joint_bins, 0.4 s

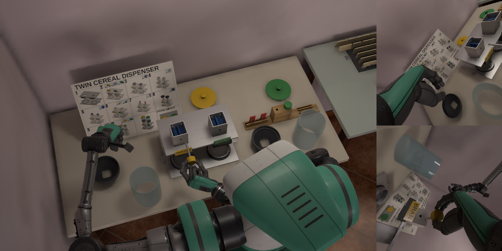R joints 47 21 -101 117 -56 -66 12, 370 125 964, 100 -3 -5, 3 99 14, 25, tips 15 28 124, 24 66 125, 6 69 125, -10 43 56, -22 41 51. L joints 39 88 -28 109 94 -61 -6, 468 374 1067, 0 1 -100, -91 42 0, 11, tips 15 -34 124, 24 -60 126, 6 -60 125, -10 -40 66, -21 -39 59. Torso joints 302. Base. Camera -319 304 2464, 49 -12 -86, -27 -96 -2

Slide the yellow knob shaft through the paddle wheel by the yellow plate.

129 125 126 112 117 138 141 26 127 123 130 128 131 129 128 130 129 128 128 128 128 128 128 128 129 128 128 129 129 128 32 128 128 128 128 128 128 128 128 128 128 128 128 128 128 128 128 128 128 128
